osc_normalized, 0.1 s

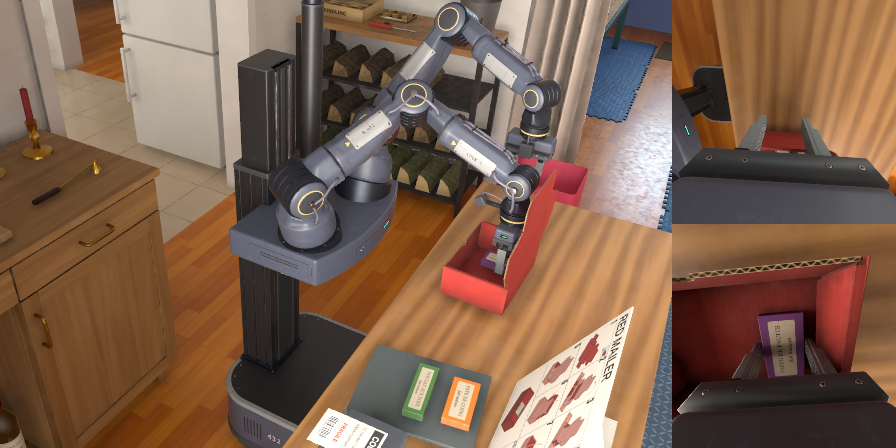R 515 24 18, -1 1 -100, 4 100 1, 59. L 486 193 162, -1 0 -100, 100 -4 -1, 50. Base. Camera 783 -1352 990, -39 74 -55, 87 49 3

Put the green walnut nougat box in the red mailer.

[0.002, 0.002, 0.087, 0.000, 0.000, 0.000, -0.08, 0.000, 0.000, 0.000, 0.000, 0.000, 0.000, 0.10, 0.000, 0.000, 0.000]
